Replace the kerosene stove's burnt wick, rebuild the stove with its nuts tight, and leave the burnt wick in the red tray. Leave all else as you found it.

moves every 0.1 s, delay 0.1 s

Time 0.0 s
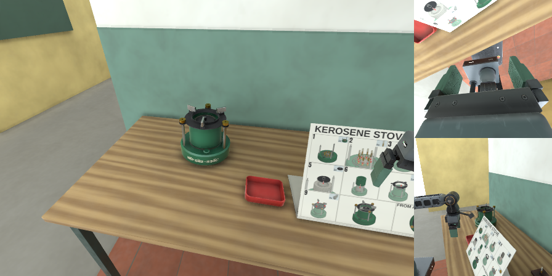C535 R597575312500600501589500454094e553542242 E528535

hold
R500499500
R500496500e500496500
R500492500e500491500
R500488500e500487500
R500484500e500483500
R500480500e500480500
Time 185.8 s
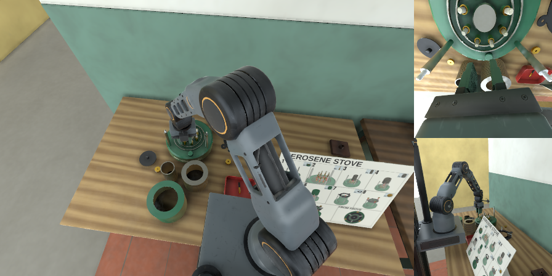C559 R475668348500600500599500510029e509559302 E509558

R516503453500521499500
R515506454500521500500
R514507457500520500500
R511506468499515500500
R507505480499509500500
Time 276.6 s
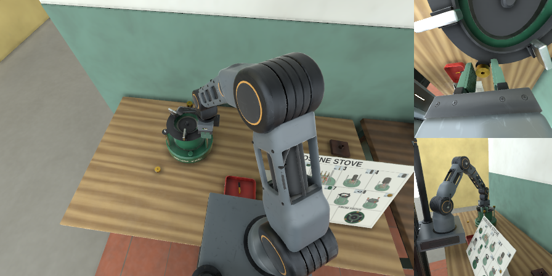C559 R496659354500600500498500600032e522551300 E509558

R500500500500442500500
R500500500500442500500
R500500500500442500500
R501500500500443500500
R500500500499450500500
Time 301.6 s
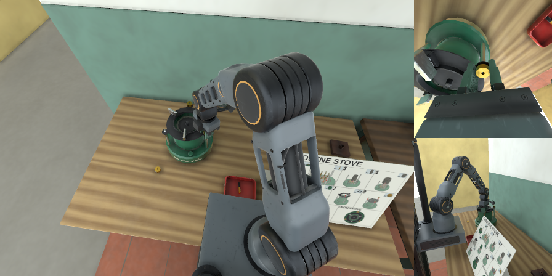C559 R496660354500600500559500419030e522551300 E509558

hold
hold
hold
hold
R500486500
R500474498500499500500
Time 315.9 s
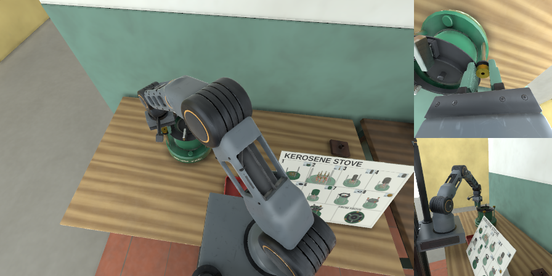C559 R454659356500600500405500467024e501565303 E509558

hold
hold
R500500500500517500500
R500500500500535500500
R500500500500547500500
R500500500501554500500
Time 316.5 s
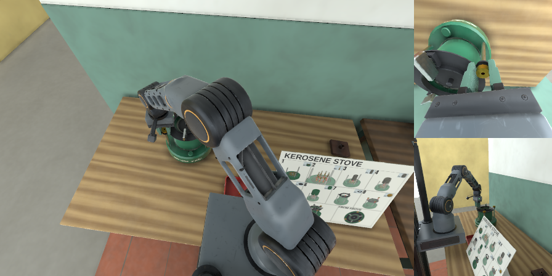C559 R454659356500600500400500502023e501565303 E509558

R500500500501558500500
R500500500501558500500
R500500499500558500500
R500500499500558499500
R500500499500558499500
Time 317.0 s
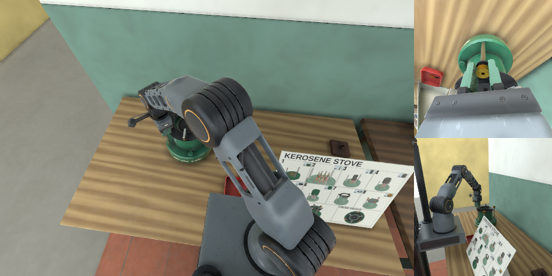C559 R454659356500600500456500590023e501565302 E509558

R500500499500559500500
R500500499500559500500
R500500499500558499500
R500500499500558499500
R500500499500558499500
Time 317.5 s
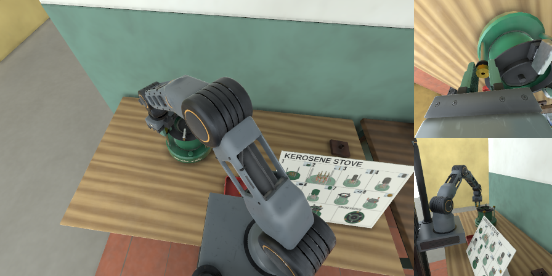C559 R454659356500600500561500579023e501565303 E509558

R500500499500558499500
R500500499501558499500
R500500499501558499500
R500500499500558499500
R500500499500558499500
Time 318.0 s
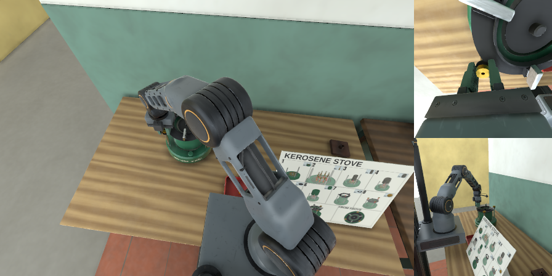C559 R454659356500600500598501481023e501565302 E509558

R500500499500559499500
R500500499500559499500
R500500499500558499500
R500500499500558499500
R500500499500557499500
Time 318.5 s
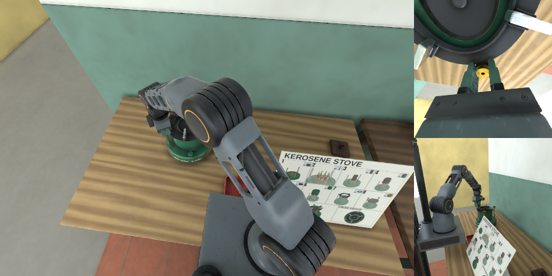C559 R454659356500600500526500403023e501565303 E509558

R499500499500550500500
R499500499500540500510
R499500499500524499509
hold
hold
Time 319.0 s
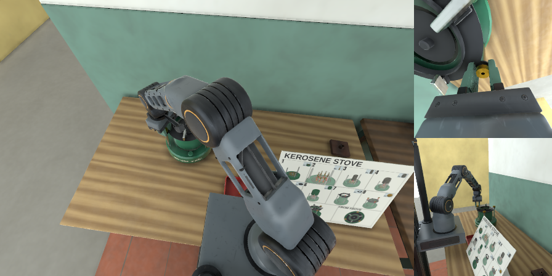C559 R454659356500600500456500410030e501565302 E509558

hold
R501500501
hold
hold
hold
R501500500500483501500
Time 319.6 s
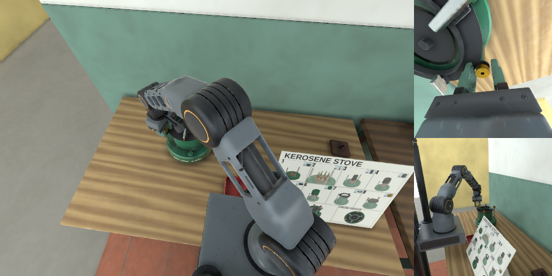C559 R454659356500600500456500410032e501565303 E509558

R501500500500465501500
R500499500500453500500
R499499500500446500500
R499500500499443500500
R500500500499442500500
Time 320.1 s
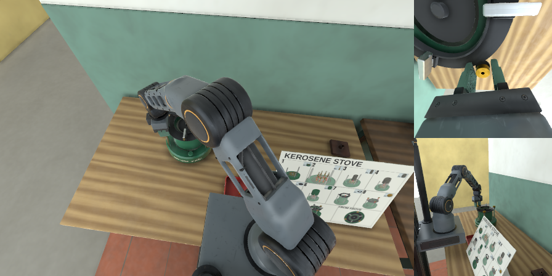C559 R454659356500600500521500402032e501565303 E509558

R501500500500442500500
R501500500500442500500
R500500499499442500500
R500500500499442500500
R500500500500442501500
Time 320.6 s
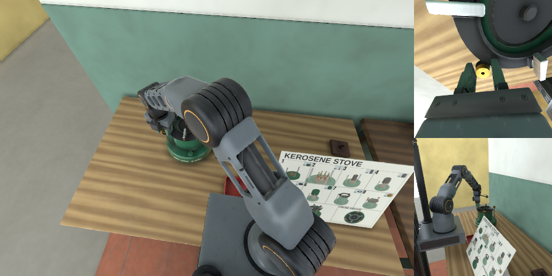C559 R454659356500600500599500487032e501565303 E509558

R500500500500442501500
R500500500500441500500
R500500500500442500500
R500500500499442500500
R500499500499442500500
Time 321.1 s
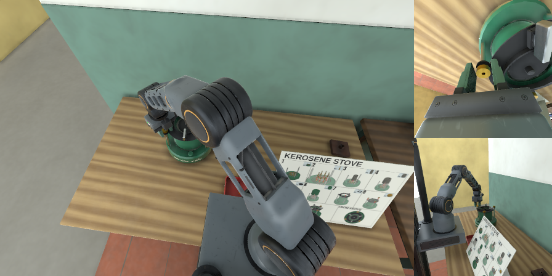C559 R454660356500600500565500576032e501565302 E509558

R500500500500442500500
R500500500500441500500
R500500500500441500500
R501500500500442500500
R501500500500442500500
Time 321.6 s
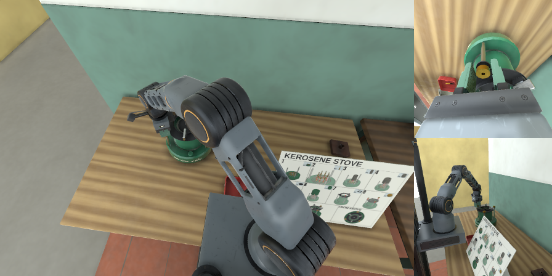C559 R454660356500600500450500587032e501565302 E509558

R500499500499442500500
R500500500499442500500
R500500500500443501500
R500500500500450501500
R500500500500460500468
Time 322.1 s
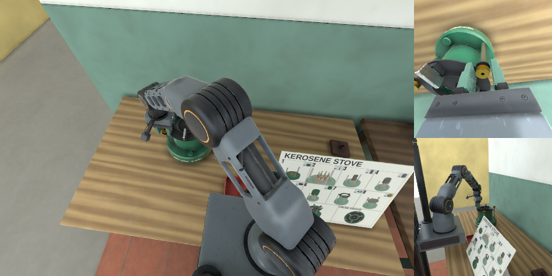C559 R454659356500600500400500505032e501565303 E509558

R500500500500477500500
R500500500500492500500
hold
hold
hold
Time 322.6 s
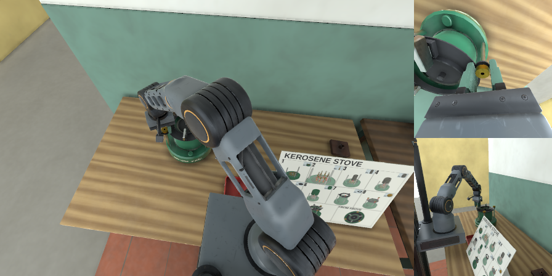C559 R454659356500600500405500467024e501565303 E509558

hold
hold
R500500500500517500500
R500500500500535500500
R500500500500547500500
R500500500500554500500
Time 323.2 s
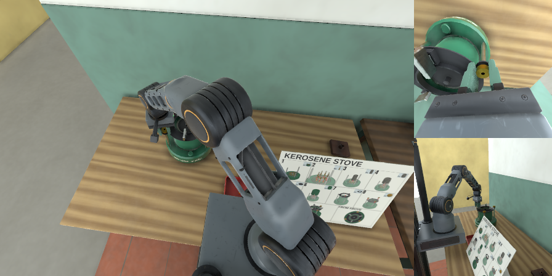C559 R454659356500600500400500493023e501565303 E509558

R500500500500558500500
R500500499500558500500
R500500499500558499500
R500500499500558499500
R500500499500559499500
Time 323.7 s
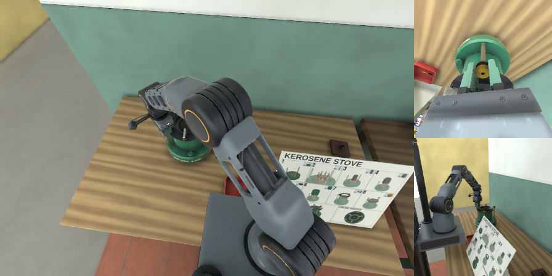C559 R454660356499600500456500590023e501565303 E509558

R500500499500559499500
R500500499500558499500
R500500499500558499500
R500500499500558499500
R500500499500558499500
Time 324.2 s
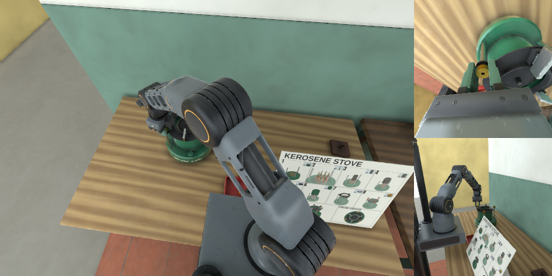C559 R454660356499600500552500585023e501565303 E509558

R500500499500558499500
R500500499500558499500
R500500499500558499500
R500500499500558499500
R500500499500558499500
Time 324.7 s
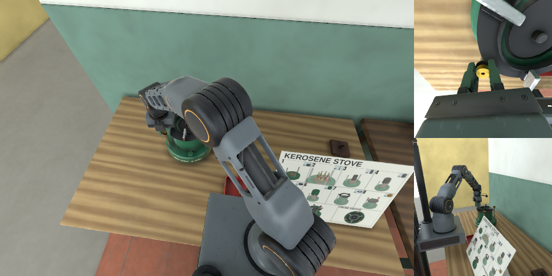C559 R454660356499600500600501491023e501565303 E509558

R500500499500559499500
R500500499500558499500
R500500499500558499500
R500500499500558499500
R500500499500557499500
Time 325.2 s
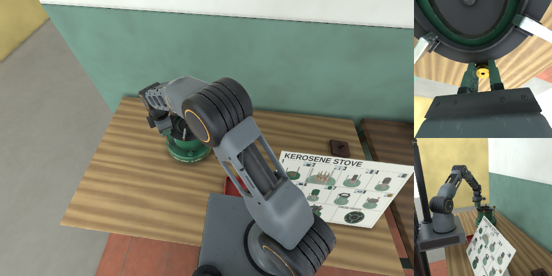C559 R454660356499600500536501407023e501565303 E509558

R500500499500551499500
R500500499500540499510
R500500499500523499509
hold
hold
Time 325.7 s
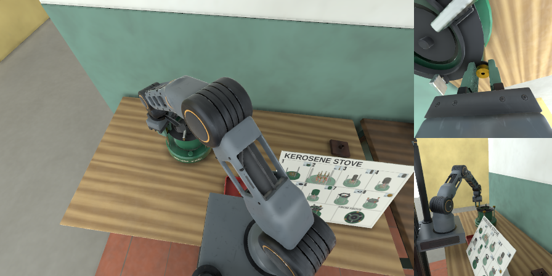C559 R454660356499600500456500410023e501565302 E509558

hold
R500500500500500500500
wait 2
R500499501
hold
R500500500500491500500
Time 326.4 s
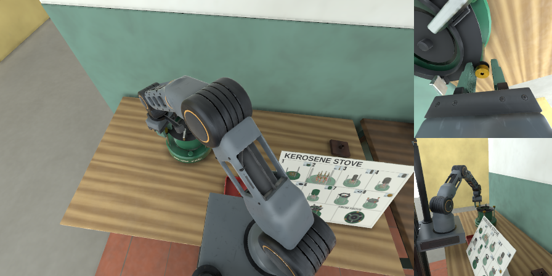C559 R454660356500600500456500410032e501565303 E509558

R500500499500475500500
R500500500500460500500
R500500500499449500500
R501500500499443500500
R501500500500442500500
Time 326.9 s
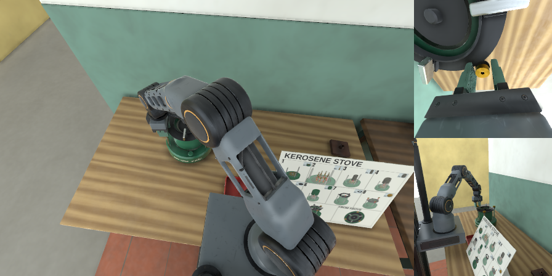C559 R454660356500600500510500401032e501565303 E509558

R500500500500442500500
R500500500499442500500
R500500500499442500500
R500500500500442501500
R500500500500442501500
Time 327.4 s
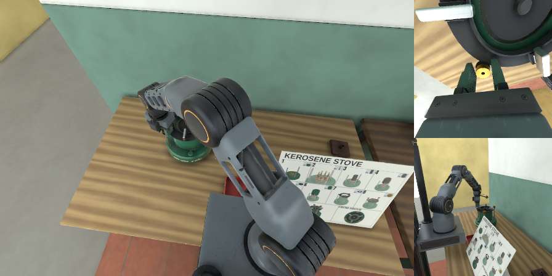C559 R454660356500600500594500465032e501565303 E509558

R500500500500442500500
R500499500500442500500
R500499500499441500500
R500500500499442500500
R500501500500442500500
